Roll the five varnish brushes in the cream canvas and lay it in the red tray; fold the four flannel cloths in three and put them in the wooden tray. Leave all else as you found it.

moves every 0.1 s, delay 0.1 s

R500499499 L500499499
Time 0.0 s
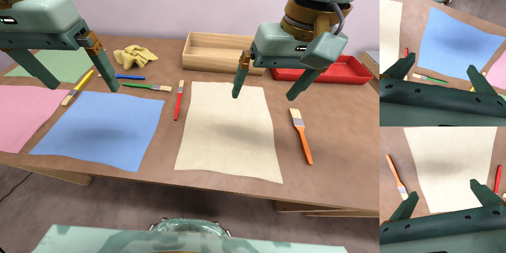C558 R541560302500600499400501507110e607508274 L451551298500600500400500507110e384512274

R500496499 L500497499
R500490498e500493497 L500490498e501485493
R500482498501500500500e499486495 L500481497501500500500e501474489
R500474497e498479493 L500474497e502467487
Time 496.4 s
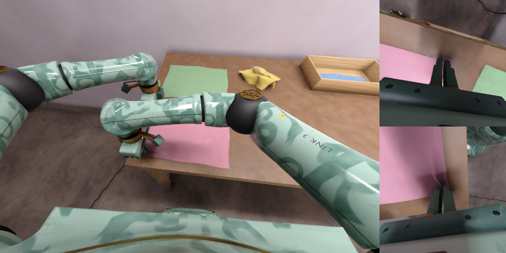C558 R459625295500600499491499400002e531563293 L466624344501600500509500600000e408555301

L499503498
R500503501
hold
hold
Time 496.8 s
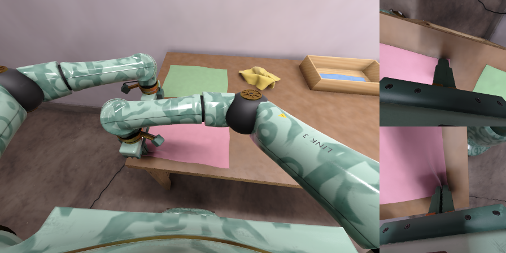C558 R459625295500600499491499400002e531563293 L466624344501600500509499600000e408555301

L499503500500500501509
L499503501500500501515
hold
L500502502499500500508
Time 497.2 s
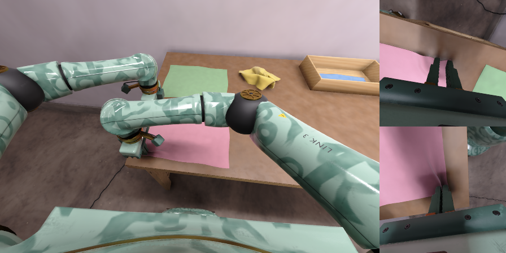C558 R459625295500600499491499400002e531563293 L466624344500600501509499600015e408555301

hold
L500502502500500500508
L499502502
L499501502500500500503
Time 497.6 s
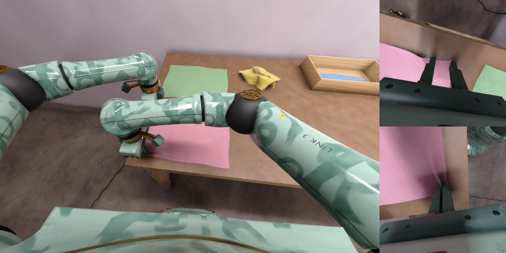C558 R459625295500600499491499400002e531563293 L466624345500600500509500600030e409555302

L500499501501500500500
L500496500
L500496500501500500500
hold
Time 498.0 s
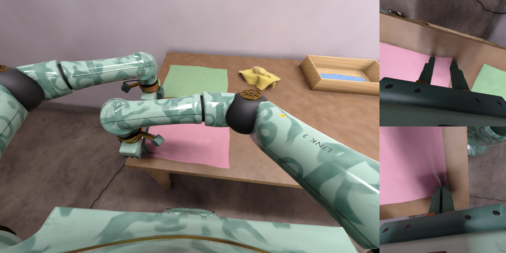C558 R459625295500600499491499400002e531563293 L466623345500600501509499600033e408555301

R501503501
hold
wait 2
L499499495
L498500491499500500500
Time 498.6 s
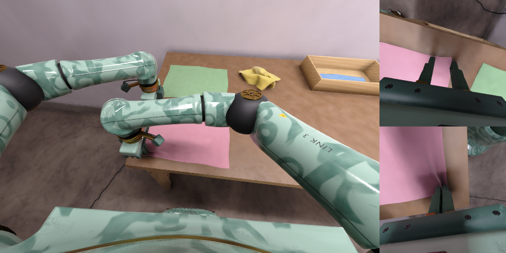C558 R459625295499600499491499400002e531563293 L466623344500600501509499600033e408554301

R500503501500500499500 L498503493
L499507498
L500506500
L500503500500500500494
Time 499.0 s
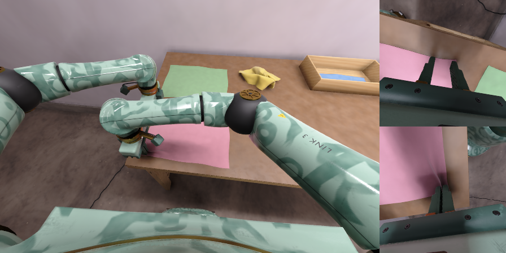C558 R458625296500600499491499400002e530563293 L465624343500600501509499600033e407555301

L499503499
L499503498500500500494
L499503497
R501503501 L499503496500500500494
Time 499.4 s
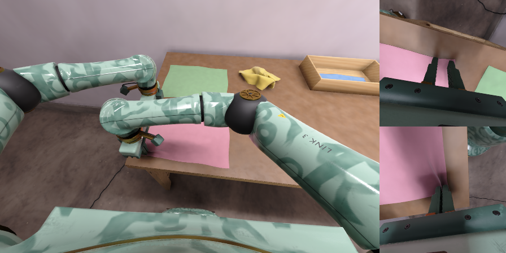C558 R458625296500600499491499400002e530563293 L465624342501600501509499600022e407555301

L499503496
L500503496499500501494
L500503496
L500503497500500500497
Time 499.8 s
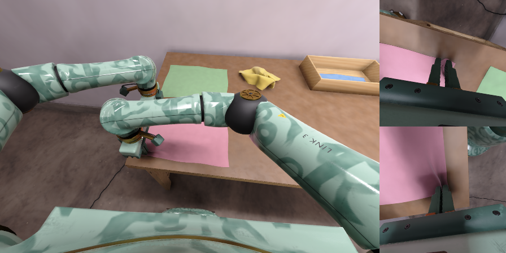C558 R458625295500600499491499400002e531563293 L465624341500600501509499600010e406555300

L499503496
L499503496500500500497
L499503496
hold
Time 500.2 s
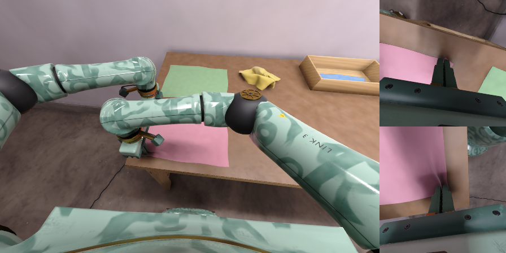C558 R458625295500600499491499400002e531563293 L465624340500600502509498600002e405555300

L499503498
hold
L499503498499500500504
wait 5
R506496501 L505495499
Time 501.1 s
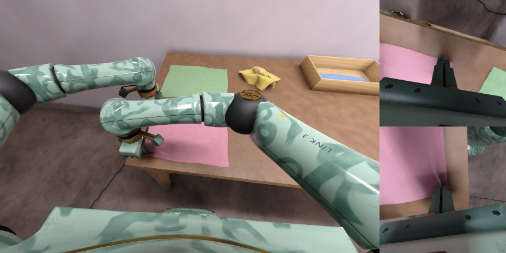C558 R458625295500600499491499400002e531563293 L465625339501600501509499600002e405555300

R512488501 L510488499
R516482500 L515482500
R518481499e518493508 L516481499
R519481498500499500500e519491508 L518480499500499500500
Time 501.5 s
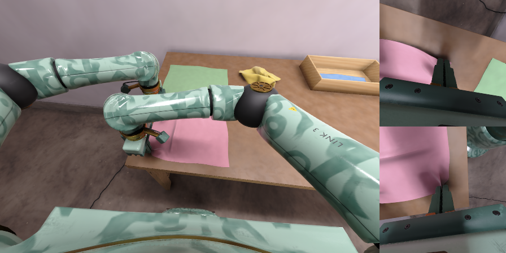C558 R464619295500600499491499400002e537559296 L470618339500600501509499600002e408551302

R520480499 L519480500
R522478499 L521478500
R523477499 L522477499
R524476499 L523476499
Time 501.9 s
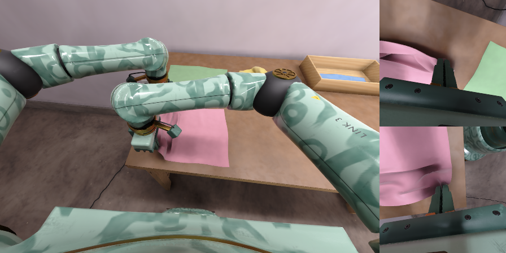C558 R473610295500600499492499400002e546553299 L478610339500600501508499600002e414546305

R524475498 L523475499
R525475498500499500500 L524475499500499500500
R525475498 L524475499
R525475499 L524475499
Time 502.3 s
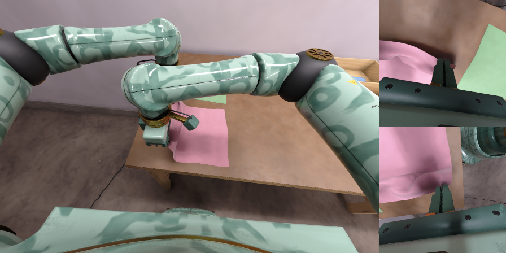C558 R484600295499600500493500400002e557545302 L488599338500600500507500600002e422540307

R525475499e523482501 L523475499
R524475499e522483500 L522476499
R524476499500499499500e522482499 L522476499
R523477499e520481497 L522477499500499499500
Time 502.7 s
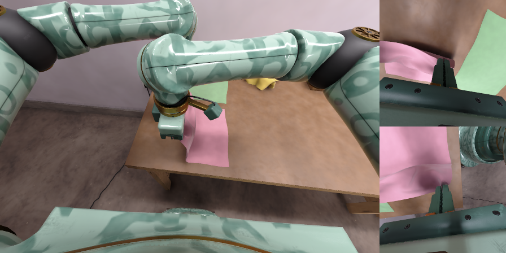C558 R493591294499600500493499400002e564539302 L496590338500600500507500600002e429535308

R521478498e520482496 L520478499
R519480498e519485496 L518480499
R518482499 L516482499
R516483500 L514484499
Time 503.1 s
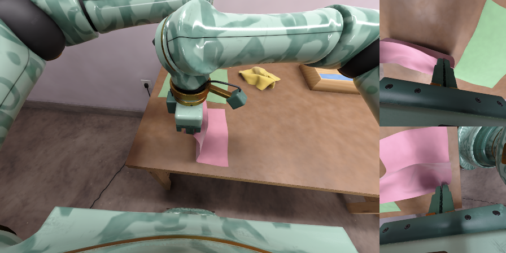C558 R502581294500600500494500400002e575531300 L505581338500600500506500600002e438528308

R515487499 L513487499
R514497498500499500500 L513497499500499500500
R514507499 L514507499
R516515499 L516515499
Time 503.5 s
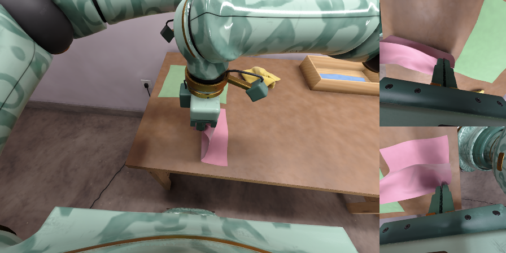C558 R508580294499600500495500400002e581530298 L511579337500600500505500600002e444527308

R518518499 L518518499
R521519498 L521520498
R522520498 L523520497
R523521498e522521492 L523521498
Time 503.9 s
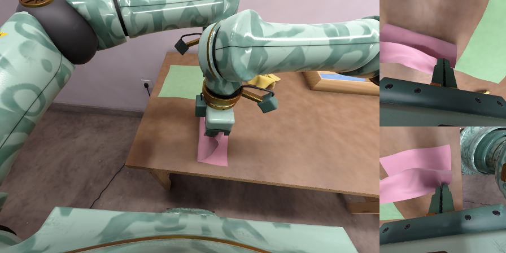C558 R517588293499600500495500400002e589537296 L519587337500600500505500600002e452532308

R524522498500500499500e522522491 L523522498500500500500
R524522498 L523522498
R523521497 L523521498
R521520497 L521520498
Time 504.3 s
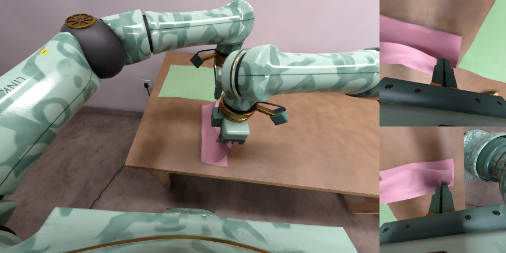C558 R525596293500600499495499400002e597543293 L528595336500600499506501600002e460537306

R519518498 L519518498
R517516499 L517516498
R514513498 L514513498
R508508498 L508507499
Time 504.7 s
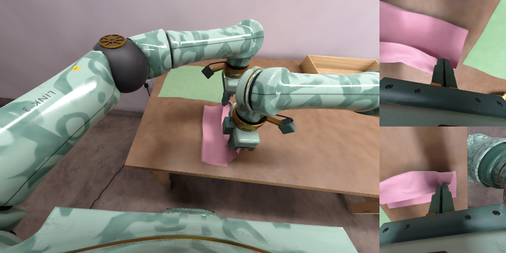C558 R533603292500600499494499400002e605550287 L536603336500600500506500600002e470543303

R503502499
hold
hold
hold
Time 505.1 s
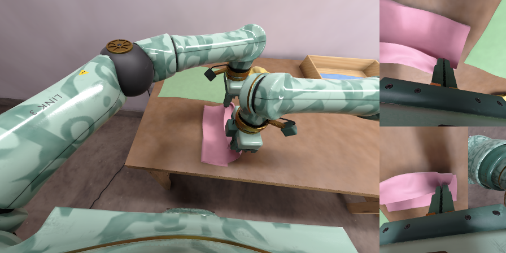C558 R534604292500600500495500400002e607551286 L537604336500600500506500600002e472544302

hold
R493505501 L495505500
R487511501 L489511501
R482516501 L483516502
R479517502501500500500 L481517502
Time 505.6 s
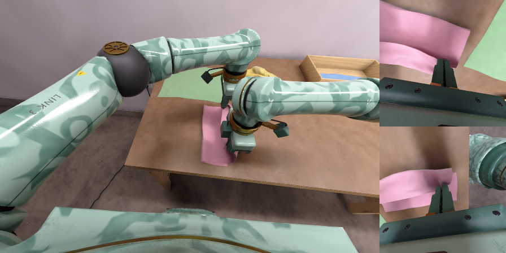C558 R530608292500600499494499400002e602554288 L533608336500600500506500600002e468546304

R477519502e478519508 L479519501e479506506
R477520502 L479520501
R478520501 L479520501
R479518501 L480519501
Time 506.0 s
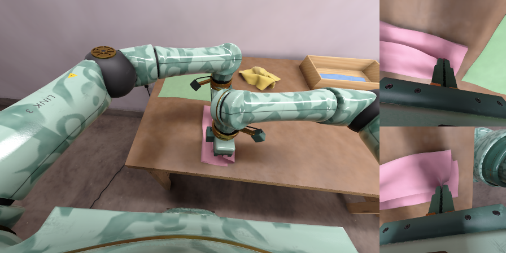C558 R521617294501600500494500400002e593562292 L524617337500600500506500600002e459550306

R481516501 L482516502
R484513501 L486513501
R491508501 L492507500
R497502500 L497502500
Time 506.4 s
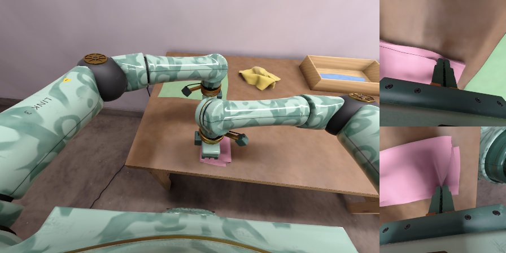C558 R515622294500600500494500400002e588566293 L519622338500600500506500600002e455552307

hold
hold
hold
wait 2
R500502500 L500501499
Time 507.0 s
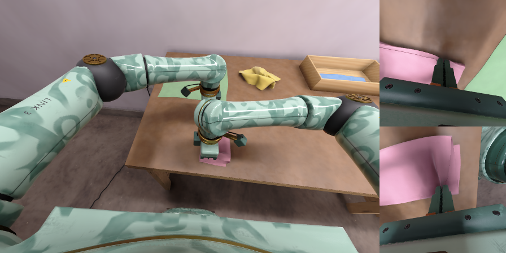C558 R514623294500600500494500400002e587566293 L519622338500600500506500600002e454553307

R500503499500500500510 L500503500500500500510
R500503496 L500504502
R499501494500500500518 L500502505500500500513
R499500493 L500501506
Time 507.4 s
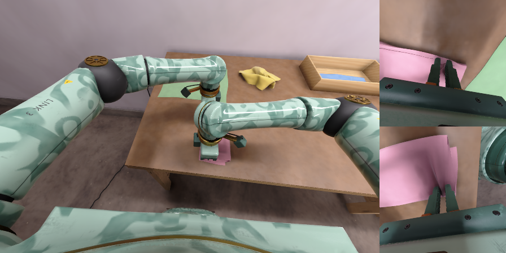C558 R514624293500600500494500400023e587567293 L519624339500600500506500600023e455554307

R499500493500500500511 L500500506500500500511
R500500493 L500500506
R500499493500500500504 L500499507500500500504
R500495496501500500500 L502495507498500500500
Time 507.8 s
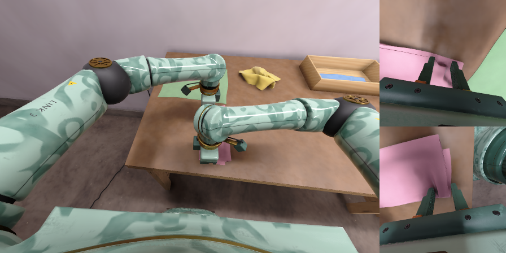C558 R514624291500600500494500400038e587567293 L519624342500600500506500600038e456554306

R500492499503500500500 L504492508497500500500
R500493500 L504493509
L504497508
L502500505500500500500
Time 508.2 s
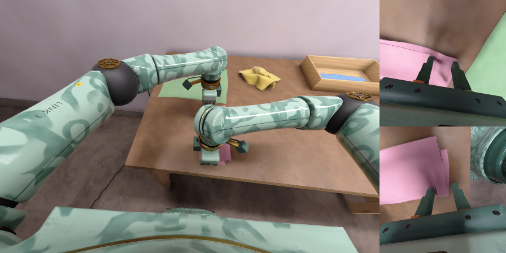C558 R514622290500600503494503400038e586565293 L520621346500600497506503600038e462554305

hold
hold
hold
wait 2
R500501500 L501500501
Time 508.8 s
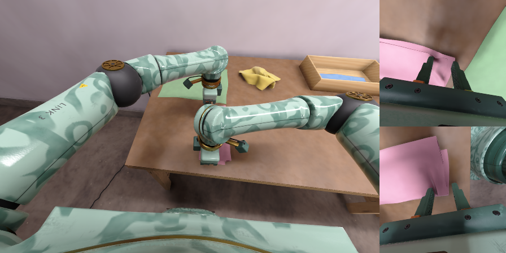C558 R514622290500600503494503400038e586565293 L521621346500600497506503600038e463554304

R500501501 L501500502500500500503
R499502502 L501502503
R499503501 L501503503
R499504500 L500504502
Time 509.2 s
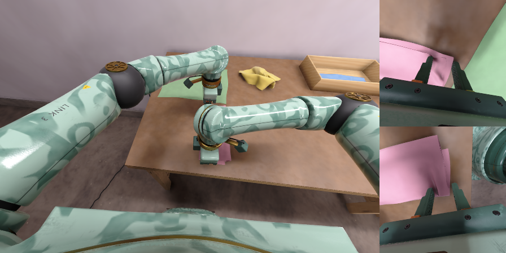C558 R514623291500600502494503400038e586566293 L521622347500600497506503600041e466555303

R500504500 L500504500
R500504500 L500505499
R500505499500500500493 L500505499500500500494
R500504500e500507498 L500504499
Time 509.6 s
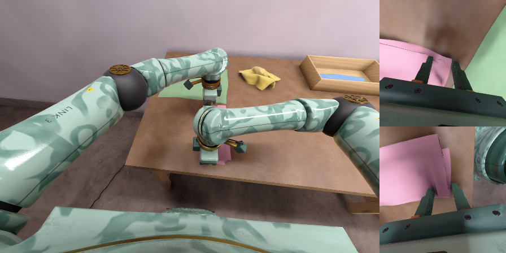C558 R514625291500600503495503400033e586567293 L521624348500600497506503600036e467556303

R500501501500500500493 L500503498500500501493
R500501502 L500503498
R500501502499500500493 L500503499501500500493
R500501502 L500503498
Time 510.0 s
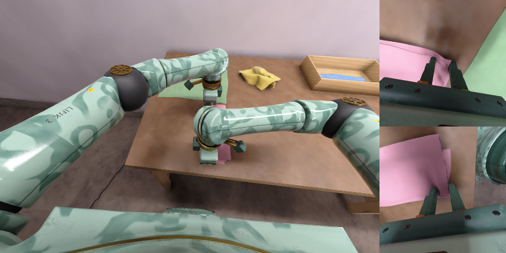C558 R514625292500600503495503400020e586568293 L521624347500600496506504600023e466556303

R500501501499500500493 L499503499501500500493
R501501501 L499503498
R500501500500500500495 L499503498500500500493
R500501501 L499503498
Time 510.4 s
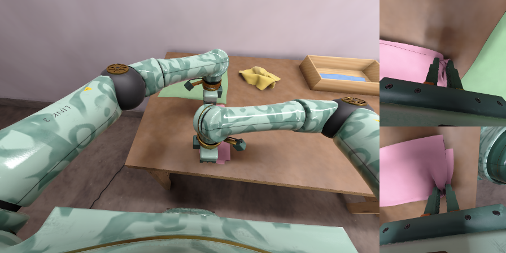C558 R514624293500600503494503400009e586568293 L521624346500600496506504600011e465556304

R500502501499500500497 L499503498500499500496
R500502502 L499503498
R500501501499500500497 L500504498501500500497
hold
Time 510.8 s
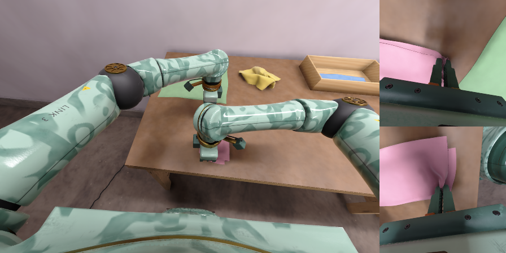C558 R514624294500600503495503400003e586568293 L521624345500600497506503600004e464556304

L500503499500500500500
R500502500500501500504
L499504499500500500497
hold
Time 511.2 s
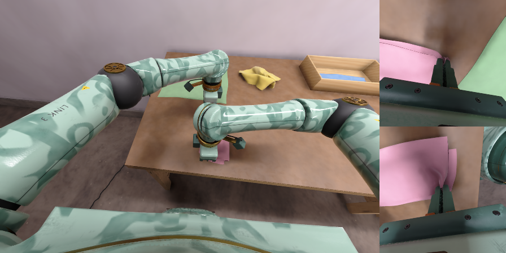C558 R514624294500600503494503400004e586568293 L521624345500600497506503600003e463556304

hold
L500504500499500500504
hold
hold
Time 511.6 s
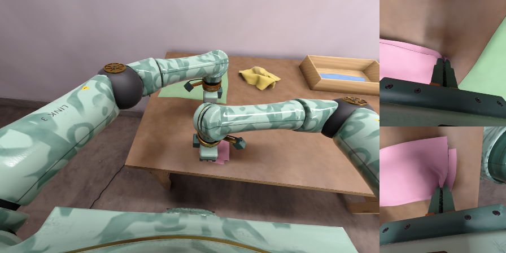C558 R514624294500600503494503400004e586568293 L521624345500600496506504600003e464556304

R500498500 L500500500
R501493499 L500495500
R502488499 L501489500
R503484499 L502484500
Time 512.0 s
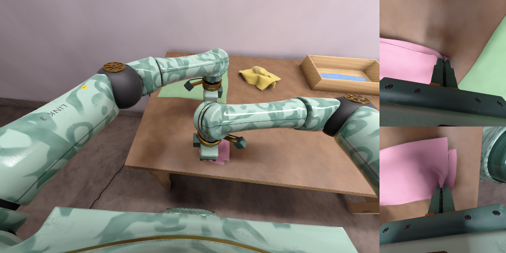C558 R514623294500600503494503400004e586567292 L521622344500600496506504600003e463555304

R504481499 L504480500
R505480499 L506480500
R504487499 L504487500
hold
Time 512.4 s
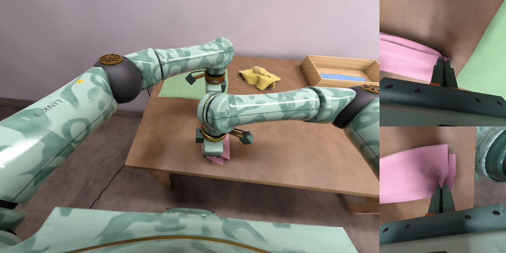C558 R516615294500600503494503400004e589560294 L523615344500600496506504600003e464551305

R500500499 L500499500
hold
hold
L500500499
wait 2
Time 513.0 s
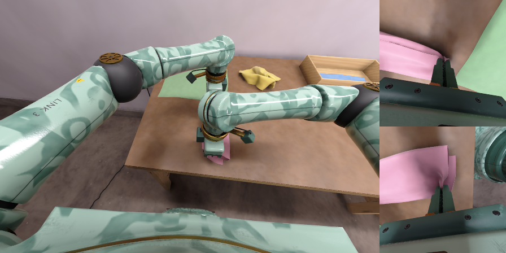C558 R516615294500600503494503400004e589560294 L523614344500600496506504600003e464551305

hold
hold
R504491498500504500500 L504491499501504500500
R509482498500508500500 L509483499501508500500e508488498
R511477497 L512478498500507500500
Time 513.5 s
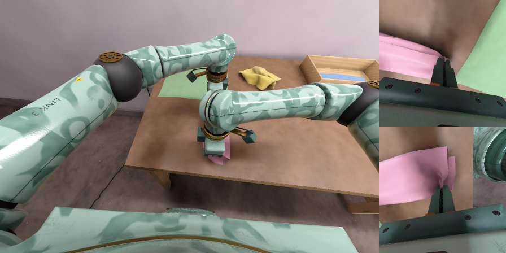C558 R518611293500600503489503401003e590556294 L525611344500600497512503599003e466549304

R511478497499503500500 L511478498
R509478498e509486498 L509478499
R508478499e508486498 L508478500
R507479500500499500500 L505478501501498500500
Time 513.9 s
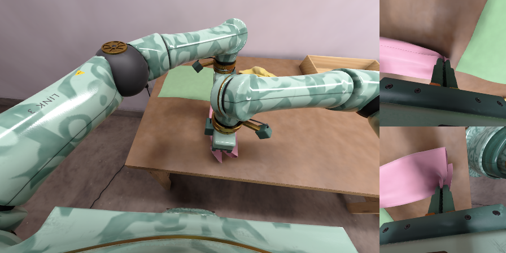C558 R522602293500600503486503401003e595550293 L529603344499600496514504599003e470544303

R506479501500497500500 L501478503501497500500
R507479503499494500500 L497479505500494500500
R510479505499492499500 L495479508500492500500
R512481507500490499500 L493481509500489500500
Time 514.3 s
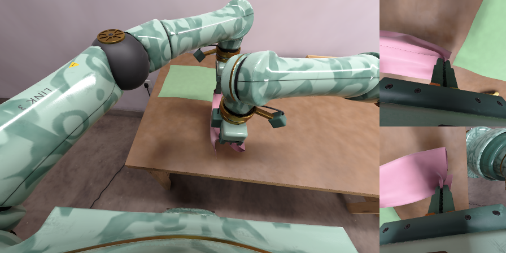C558 R525594295500600503494503400003e598543292 L529594345500600496507504600003e471540303

R513483509500488500500 L491482510501488500500
R512486509499488500500 L489485510501487500500
R512488510499487499500 L488487510500487500500
R511489511500486499500 L486489510500486500500
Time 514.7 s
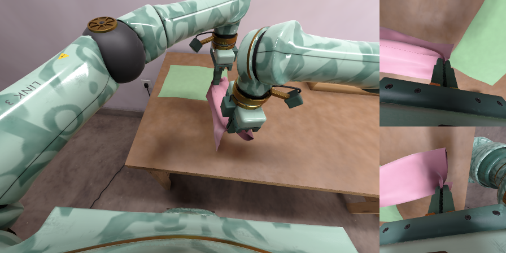C558 R530588299500600502512502401003e602541290 L525588349501600496489504599003e470536303

R510490513500486499500 L483490509501485499500
R510491514500485498500 L481490509501483499500
R509492516500483497500e500503500 L479490509501482499500
R509492518501482497500 L478491508501482499500
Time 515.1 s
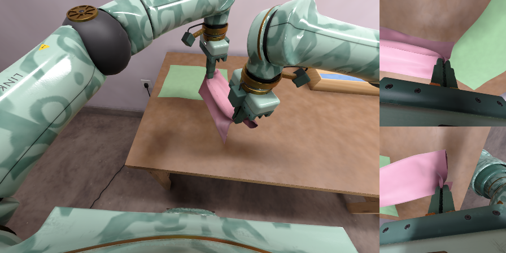C558 R534583305501600503533503406003e604541289 L518584353503600497467504594003e462533306

R509493519501482497500 L477493508501482498500
R508494520501482497500 L477493507502481498500e471489505
R507495521501482497500 L477493506502481498500
R506495521502483497500 L478494505502482498500
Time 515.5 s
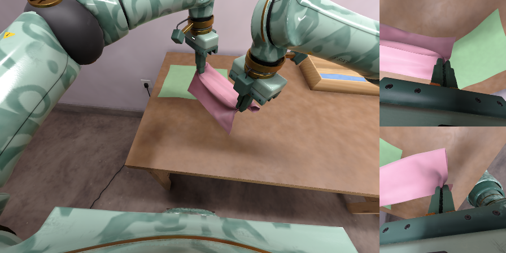C558 R537581314503600505557503418003e603543289 L509581355507600500444504583003e450529308

R505495522502483497500 L478494505502482498500
R505496522502483497500 L479495504502482499500
R504496522502484497500 L480495503503483499500
R503496522502484497500 L481496503503483499500
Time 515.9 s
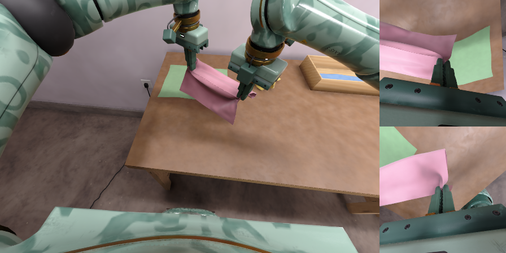C558 R539579323504600509575503434003e601545291 L502579356510599505426504567003e440527308

R502497522503484497500e493503504 L481496502503484499500
R501498523503485497500 L481496502503484499500
R501497523503486498500 L482496501503484500500
R500497522503486498500 L482496501503485500500
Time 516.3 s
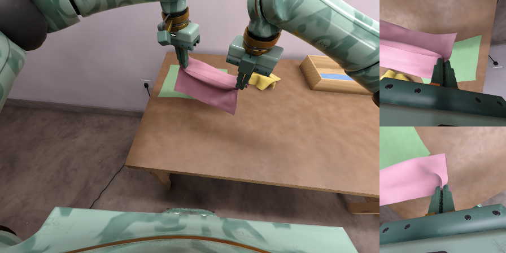C558 R539577332504599513588503452003e597547293 L495577357511599511413504549003e432524307

R499498522504486497500 L484496501503485500500
R498498521504487497500e490502504 L484497500503485499500
R498498521504488498500e491502504 L484498500504486500500
R497498520504488498500 L486498499504487500500
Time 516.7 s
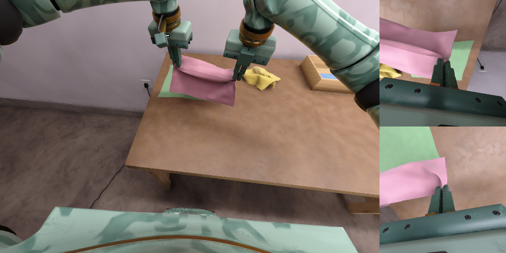C558 R537576342502598519595503470003e593549294 L490576357510598517405504531003e425521305

R497499519503488498500 L486499500504488500500
R497499519503489498500 L487498500503488500500
R496499518504490498500 L488498499503488501500
R497500516504491498500 L489499499503489501500e495489495
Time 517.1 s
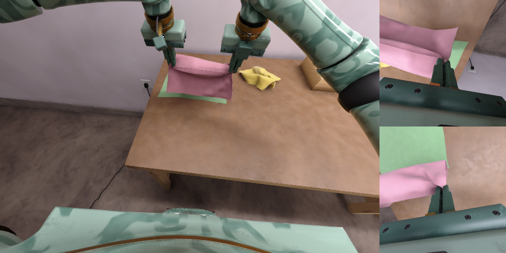C558 R535575349500597523599503487003e587552296 L486575356508597523401504516003e421518303

R498500514503492499500e493506501 L490499499503491501500e495491496
R499500509502495499500e492507501 L493500499502494501500
R501500504
L497500500500499501500
